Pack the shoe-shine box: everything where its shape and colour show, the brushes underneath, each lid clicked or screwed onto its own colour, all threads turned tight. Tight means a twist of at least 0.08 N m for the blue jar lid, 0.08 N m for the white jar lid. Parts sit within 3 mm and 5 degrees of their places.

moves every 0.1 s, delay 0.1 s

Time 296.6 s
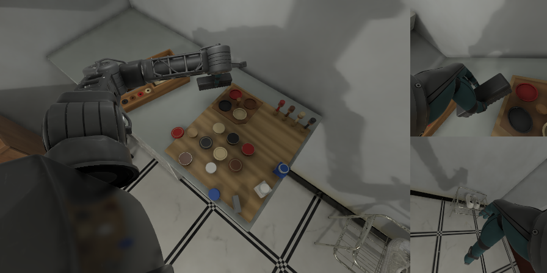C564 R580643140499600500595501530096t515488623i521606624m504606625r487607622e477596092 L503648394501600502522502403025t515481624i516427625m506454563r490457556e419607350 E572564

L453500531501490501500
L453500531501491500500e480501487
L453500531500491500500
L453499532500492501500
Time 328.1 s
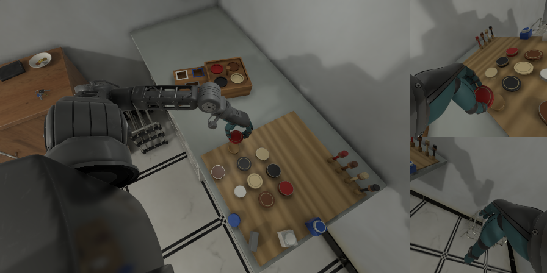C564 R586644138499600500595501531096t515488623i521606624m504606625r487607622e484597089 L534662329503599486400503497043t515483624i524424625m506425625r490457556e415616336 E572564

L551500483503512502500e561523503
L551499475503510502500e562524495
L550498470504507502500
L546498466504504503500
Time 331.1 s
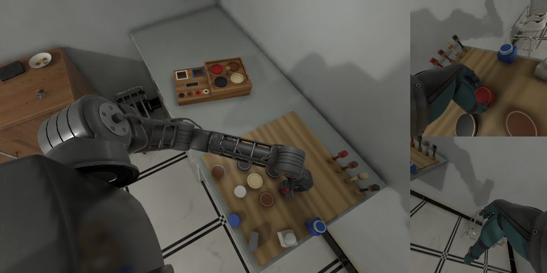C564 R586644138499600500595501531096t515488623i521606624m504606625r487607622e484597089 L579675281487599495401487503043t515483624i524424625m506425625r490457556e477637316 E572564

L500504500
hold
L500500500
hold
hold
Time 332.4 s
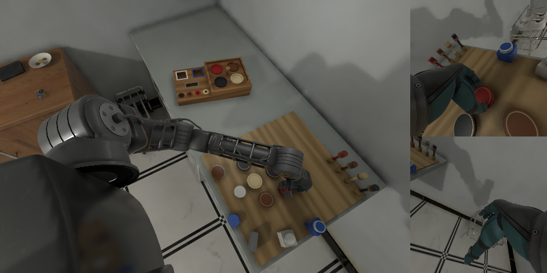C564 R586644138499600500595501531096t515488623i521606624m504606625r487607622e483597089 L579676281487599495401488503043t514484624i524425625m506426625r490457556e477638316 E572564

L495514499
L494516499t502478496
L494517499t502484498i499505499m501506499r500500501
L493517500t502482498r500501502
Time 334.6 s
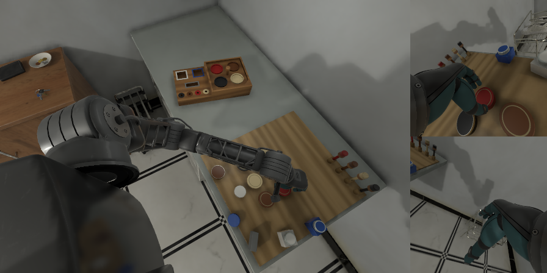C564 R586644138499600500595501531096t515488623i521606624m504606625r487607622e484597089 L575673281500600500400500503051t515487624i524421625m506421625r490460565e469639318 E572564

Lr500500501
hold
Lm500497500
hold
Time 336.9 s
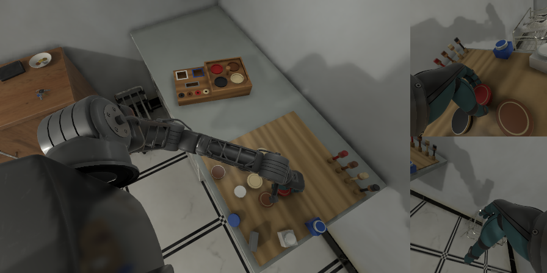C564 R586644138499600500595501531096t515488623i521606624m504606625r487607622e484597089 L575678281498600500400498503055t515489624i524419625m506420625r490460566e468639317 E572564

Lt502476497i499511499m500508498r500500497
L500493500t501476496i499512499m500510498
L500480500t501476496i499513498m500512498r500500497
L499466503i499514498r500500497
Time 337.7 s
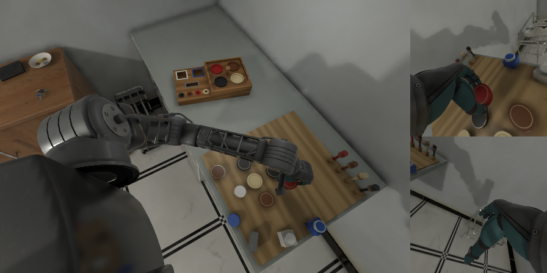C564 R586644138499600500595501531096t515488623i521606624m504606625r487607622e484597089 L572655286499600500400499499052t515486624i524420625m507420625r490460559e470636323 E572564

L483471540500492501500
L481482546500490500500
L480492549500490500500t502476496r500499498
L479497550501490500500
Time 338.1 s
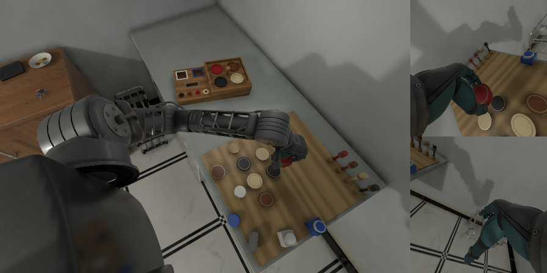C564 R586644138499600500595501531096t515488623i521606624m504606625r487607622e483597089 L565646303499600499401499487052t515486624i524420625m507420625r490459557e465633329 E572564

L480499550501489500500
L480500551500489500500
L479501550500490500500
L479501551500490500500
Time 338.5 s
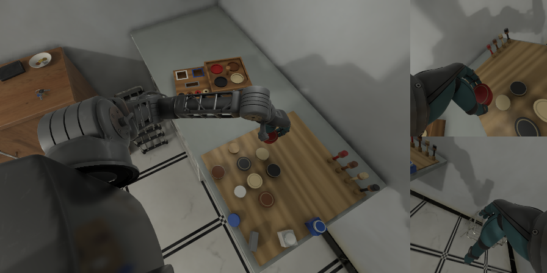C564 R586644138499600500595501531096t515488623i521606624m504606625r487607622e484597089 L556645324499600499404499472052t515486624i524420625m507420625r490458556e452629336 E572564

L479500551500489500500
L480500550500489500500
L480500550501489500500
L479501550501490500500
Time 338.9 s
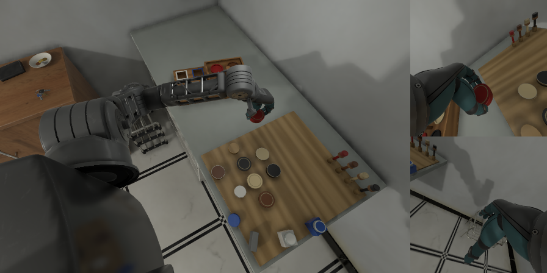C564 R586644138499600500595501531096t515488623i521606624m504606625r487607622e484597089 L547646346500600499409499458052t515486624i524420625m507420625r490458556e440624339 E572564

L479500550500490500500
L479500551500489500500
L480500551501489500500
L480501550501489500500
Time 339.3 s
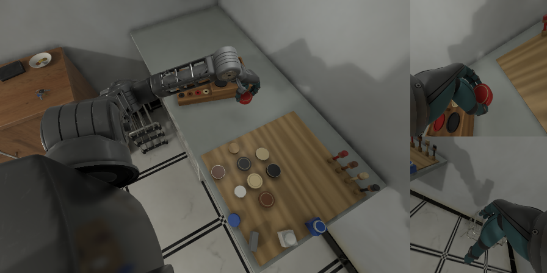C564 R586644138499600500595501531096t515488623i521606624m504606625r487607622e484597089 L538646367500600499417499444052t515486624i524420625m507420625r490458556e432621340 E572564

L480500550500489500500
L479500550500490501500e495493505
L479500551501490500500e497492506
L479500551501489500500
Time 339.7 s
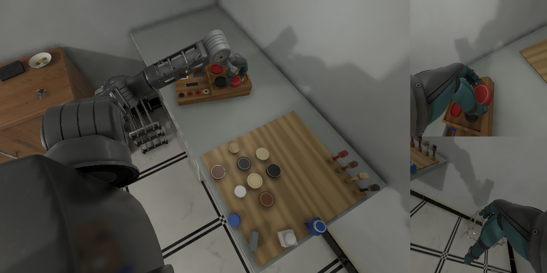C564 R586644138499600500595501531096t515488623i521606624m504606625r487607622e484597089 L529646389500600499427499432052t515486624i524420625m507420625r490458556e429619341 E572564

L479500550500489500500
L480501549500490500500
L480504550501490500500
L482512546501490500500t503476496r499499500
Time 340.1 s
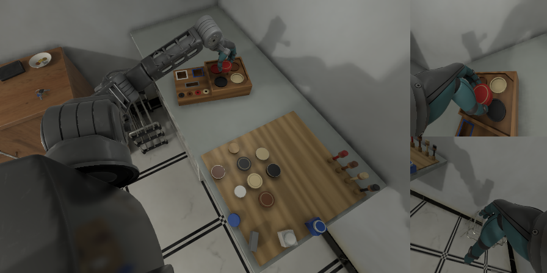C564 R586644138499600500595501531096t515488623i521606624m504606625r487607622e484597089 L519646413500600499440499420052t515486624i524420625m507420625r490458556e430616344 E572564

L485523538500492500500
L490529525500495500500
L495528512501497500500
L498520503
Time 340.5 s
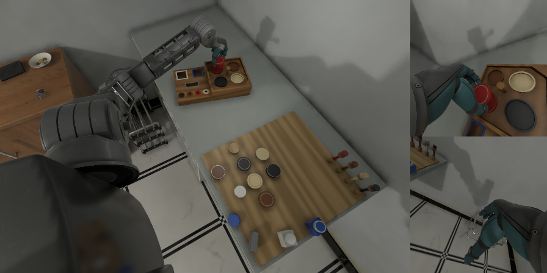C564 R586644138499600500595501531096t515488623i521606624m504606625r487607622e484597089 L515655425500600499447499416052t515487624i524420625m507420625r489457556e433616345 E572564

L500509500
hold
hold
hold
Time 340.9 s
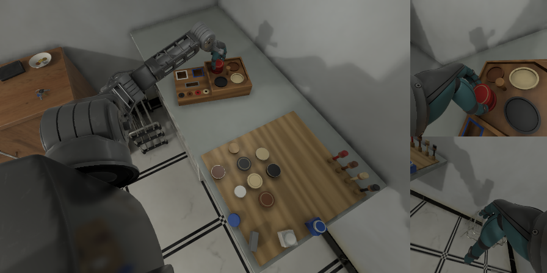C564 R586644138499600500595501531096t515488623i521606624m504606625r487607622e484597089 L514659425500600500447500415052t516487624i524420625m507420625r489457556e434617344 E572564

L500501500
L499503500499500501500
L499504501
L499504501499500501500
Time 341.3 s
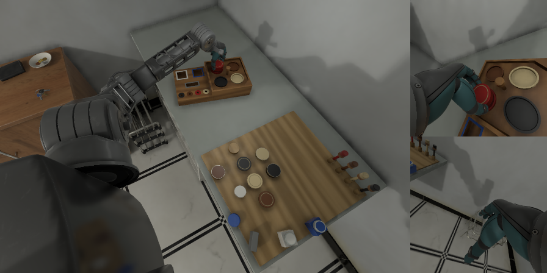C564 R586644138499600500595501531096t515488623i521606624m504606625r487607622e484597089 L514660425500600499447499415052t516487624i524420625m507420625r489457556e434617344 E572564

L499504500
L499505500500500501500
L500506500
L500505500
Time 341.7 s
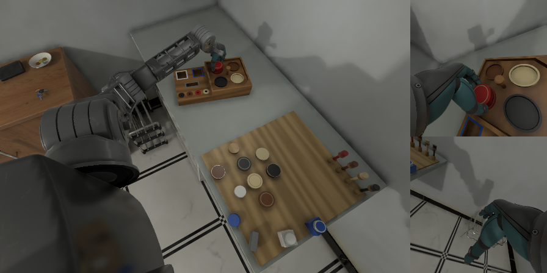C564 R586644138499600500595501531096t515488623i521606624m504606625r487607622e484597089 L514662425498600498447498415052t516487624i524420625m507420625r489457556e435617344 E572564

L500504500
L500505500
L500504500
hold
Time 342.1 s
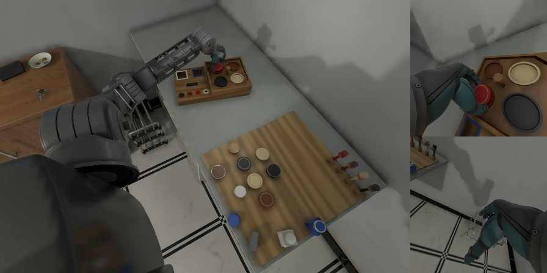C564 R586644138499600500595501531096t515488623i521606624m504606625r487607622e484597089 L514664425498600499447498415052t516487624i524420625m507420625r489457556e435618344 E572564

hold
Lt500487499i499506500m500505499
Lt499500500i500501500m500501500
Lt500502500i500498500m500498500
Lt500504500i500496500m500496500
Lt500509500i500490500m500490500r500501502
Li500491500m500491500r501502506
Lt500505500i500495500m500494500r501503507
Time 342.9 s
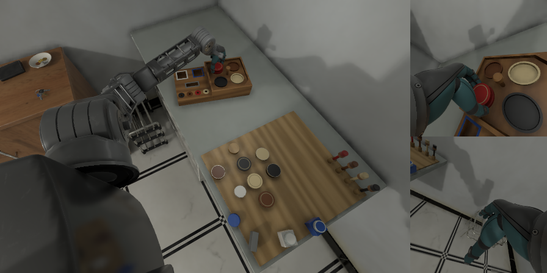C564 R586644138499600500595501531096t515488623i521606624m504606625r487607622e484597089 L514664425498600498447498415061t515492625i524415625m507416625r489457556e435618344 E572564

Lr501502506
L500494500r500501505
L500484500r500500503
L500474501
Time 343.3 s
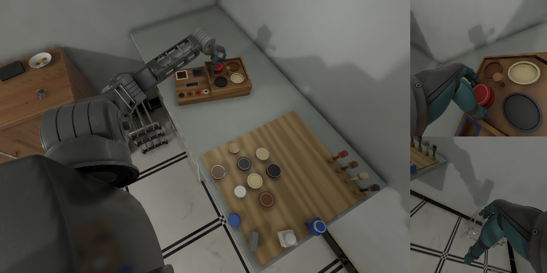C564 R586644138499600500595501531096t515488623i521606624m504606625r487607622e484597089 L514663425498600498447498415072t515497625i524410625m507410625r490460565e434617344 E572564

L500468501
L500469500
L500475500e497489506
L500484500
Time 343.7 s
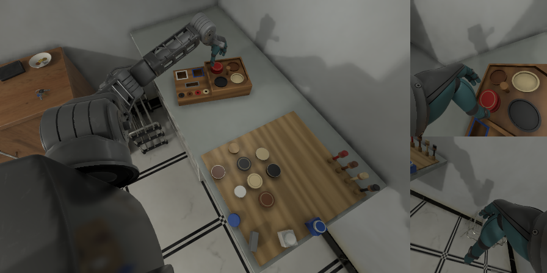C564 R586644138499600500595501531096t515488623i521606624m504606625r487607622e484597089 L514650425499600499447498415072t515497625i524410625m507410625r490460566e433613347 E572564

hold
hold
hold
hold
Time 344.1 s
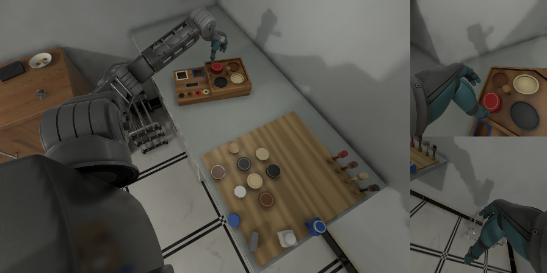C564 R586644138499600500595501531096t515488623i521606624m504606625r487607622e484597089 L514648425498600498447498415072t515497625i524410625m507410625r490460566e433613347 E572564

hold
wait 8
L506500488500504500500t500502500i500498500m500498500
L514500475500508500500
L520501463500512500500t500501500
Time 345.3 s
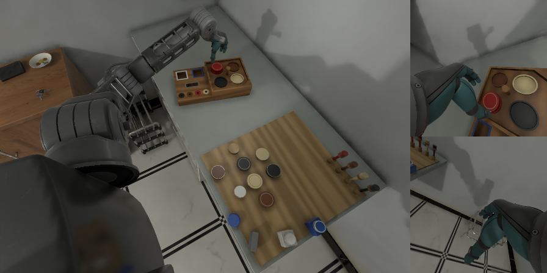C564 R586644138499600500595501531096t515488623i521606624m504606625r487607622e484597089 L515648424498600499445498416073t515497625i524410625m507409625r490460566e433613347 E572564

L523502457500514500500
L524501453500516499500
L524501451499516499500
L523501450499516500500
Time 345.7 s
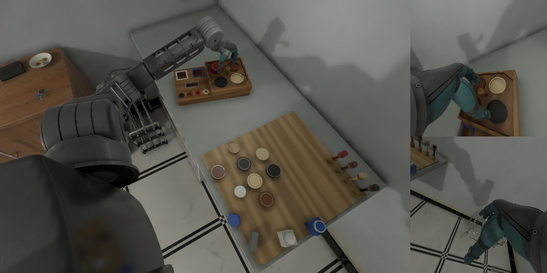C564 R586644138499600500595501531096t515488623i521606624m504606625r487607622e484597089 L524648406499600499430499429075t515498625i524408625m507408625r490460566e431616344 E572564

L521501450500517500500
L519502449500517499500
L517502448499517499500
L515501447499516500500e497501498
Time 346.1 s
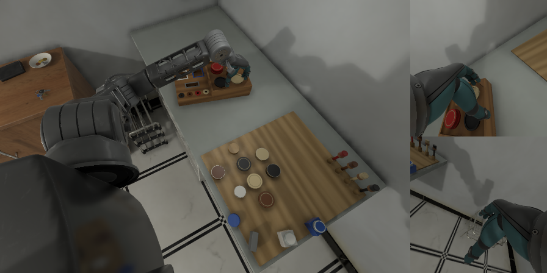C564 R586644138499600500595501531096t515488623i521606624m504606625r487607622e484597089 L533649385499600500414499448075t515498625i524408625m507408625r490460566e430618342 E572564

L513500447500516500500e497500499
L510500447500517499500
L508502446499517499500
L507502446499517500500
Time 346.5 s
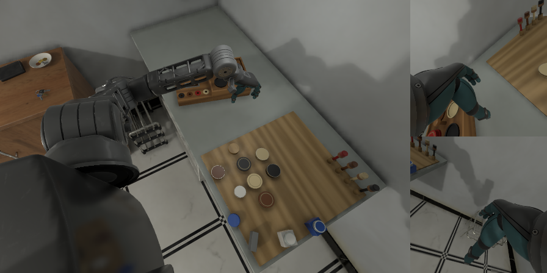C564 R586644138499600500595501531096t515488623i521606624m504606625r487607622e484597089 L540649359499600500404499474075t515498625i524408625m507408625r490460566e429619340 E572564

L506501446500517500500
L503500446500516500500
L501501445499516500500
L498503445499516499500
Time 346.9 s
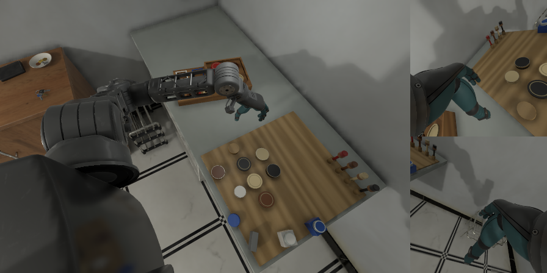C564 R586644138499600500595501531096t515488623i521606624m504606625r487607622e484597089 L542650338499600500400499495075t515498625i524408625m507408625r490460566e430620340 E572564

L497505447500516499500
L496514450500515500500
L496524455500513500500
L497534465499510500500
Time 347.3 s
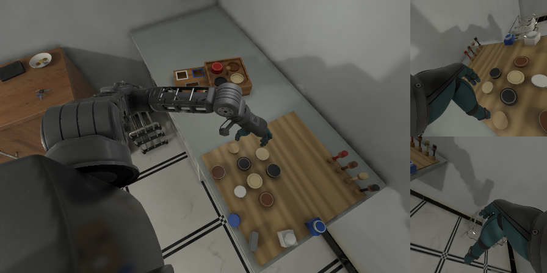C564 R586644138499600500595501531096t515488623i521606624m504606625r487607622e484597089 L541653316500600501402500518075t515498625i524408625m507408625r490460566e431622339 E572564

L498540477499507500500
L499536489
L500527497
L500515500
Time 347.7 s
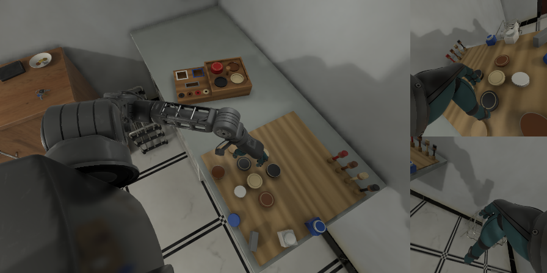C564 R586644138499600500595501531096t515488623i521606624m504606625r487607622e484597089 L540668305500600500404500529075t515498625i524408625m507408625r490460566e430626334 E572564

hold
hold
hold
hold
L499508500
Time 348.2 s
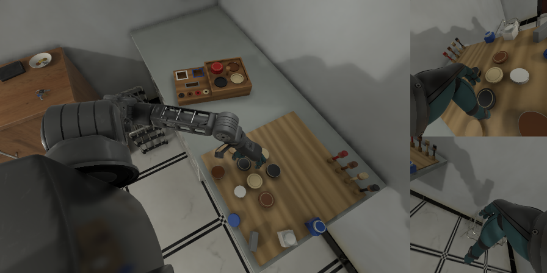C564 R586644138499600500595501531096t515488623i521606624m504606625r487607622e484597089 L540672305500600500404500529075t515498625i524408625m507408625r490460566e430627333 E572564

L498516500t500494500i499503500m500503500
L498518500t500498500i500502500m500502500
L500514500t500492500i499504500m500505500
L500508500t500501500i500501500m499500500
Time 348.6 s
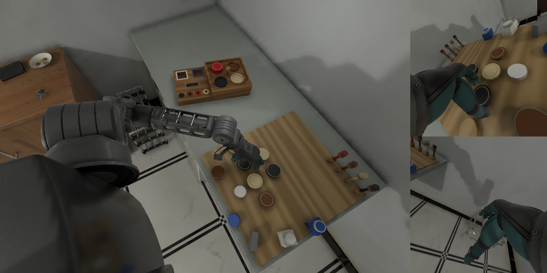C564 R586644138499600500595501531096t515488623i521606624m504606625r487607622e484597089 L539677305500600500404500529070t515495625i524410625m507410625r490460566e429627332 E572564

L500503500
Li500499500m500498500
L500500500t500502500
Lt500496500i500505500m500505500
Lt500496500i500505500m500505500
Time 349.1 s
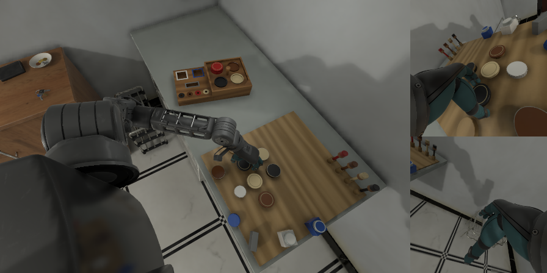C564 R586644138499600500595501531096t515488623i521606624m504606625r487607622e484597089 L539679305500600500404500529070t515496625i523411625m506410625r490460566e429628332 E572564

Lm500505500
Lt500497500i500505500m500505500
Lt500497500i500505500m500505500
Lt500497500i500505500m500505500
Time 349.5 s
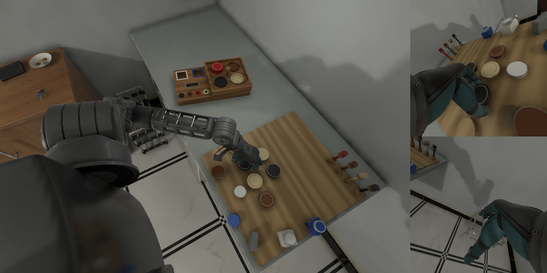C564 R586644138499600500595501531096t515488623i521606624m504606625r487607622e484597089 L539679305500600500404500529059t515491625i523417625m506417625r490460566e429628332 E572564

Lt500496500i500505500m500505500
Lt500501500i500505500m500505500
Lt500496500i500502500m500502500
Lt500486499i500504500m500505499r500499498
Lt501476497i499507499m500507498r500500497
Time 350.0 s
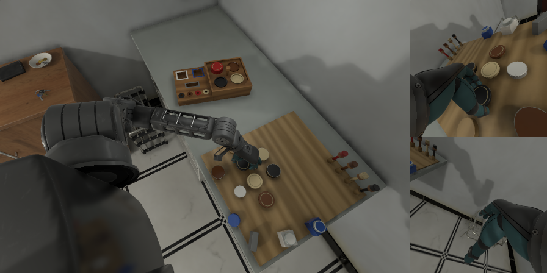C564 R586644138499600500595501531096t515488623i521606624m504606625r487607622e484597089 L539679305500600500404500529055t515492625i524422626m506422626r490460566e429628332 E572564

Lt501475496i499510498m500510497
L500498500t502475496i499513498m500513497r500500497
L501486500i499514498m500514497r500500497
L504473500e506499504
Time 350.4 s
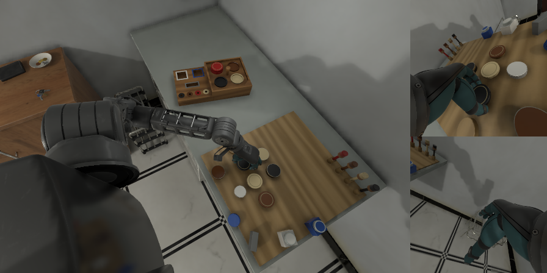C564 R586644138499600500595501531096t515488623i521606624m504606625r487607622e484597089 L539679305500600500404500529052t515488624i524421625m506421625r490460562e429628332 E572564

L515468498500497500500r500500497
L529470496500493500500
L543481493500490500500
L552493492500488500500r500499498
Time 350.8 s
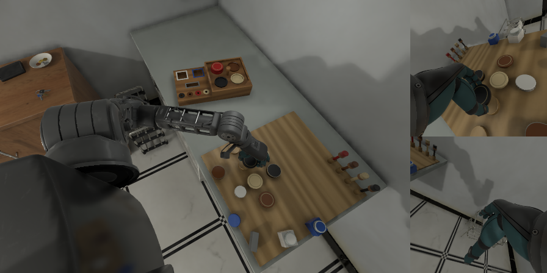C564 R586644138499600500595501531096t515488623i521606624m504606625r487607622e484597089 L545667304500600500403500524051t515488625i524422625m506421625r490460559e436630332 E572564

L553500491500488500500
L548504492500489499500
L532511495501492499500r500499499
L515517497
